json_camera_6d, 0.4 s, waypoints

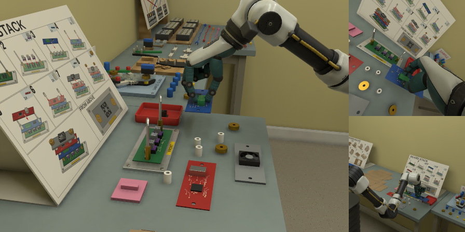R 62 -45 820, -3 92 40, -99 -9 13, 11, tips 15 33 124, 24 59 126, 7 59 125, -10 42 57, -22 41 52. Base. Camera 372, 3 -92 -40
{"arm": {"position": [0.062, -0.045, 0.820], "rotation": [-0.161, 0.386, -0.908, -0.986, -0.095, 0.134], "gripper": 0.011, "thumb": [0.015, 0.033, 0.124], "index": [0.024, 0.059, 0.126], "middle": [0.007, 0.059, 0.125], "ring": [-0.010, 0.042, 0.057], "little": [-0.022, 0.041, 0.052]}, "base": [0.000, 0.000, 0.000]}

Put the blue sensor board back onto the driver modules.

{"arm": {"position": [0.017, -0.067, 0.754], "rotation": [-0.160, 0.386, -0.909, -0.987, -0.093, 0.134], "gripper": 0.000, "thumb": [0.017, 0.051, 0.119], "index": [0.022, 0.050, 0.123], "middle": [0.006, 0.052, 0.122], "ring": [-0.010, 0.042, 0.056], "little": [-0.022, 0.041, 0.051]}, "base": [0.000, 0.000, 0.000]}
